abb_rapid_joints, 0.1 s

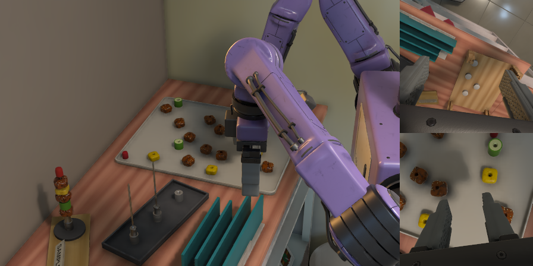R joints 152 10 0 136 -74 -47 -15, 378 -367 107, 12 -53 -84, -98 -22 0, 42. L joints 152 49 70 116 94 124 -159, 342 165 402, 0 0 -100, 0 100 0, 94. Torso joints 819. Base. Camera 313 1070 1089, 11 -82 -56, -99 -11 -3
T_ROB_R: MoveAbsJ [152.0,10.4,0.4,135.9,-73.7,-47.2,-15.5], vmax, fine, tool0;
T_ROB_R: g_MoveTo 42.3;
T_ROB_L: MoveAbsJ [151.8,49.4,69.9,116.1,93.9,123.6,-159.4], vmax, fine, tool0;
T_ROB_L: g_MoveTo 94.0;
Set_torso [818.6];
Set_base [0.0,0.0,0.0];

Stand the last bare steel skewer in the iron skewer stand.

T_ROB_R: MoveAbsJ [155.3,14.6,-12.2,136.6,-73.6,-45.6,-16.5], vmax, fine, tool0;
T_ROB_L: MoveAbsJ [151.8,49.3,69.9,116.0,93.9,123.7,-159.5], vmax, fine, tool0;
Set_base [-0.1,0.0,0.0];
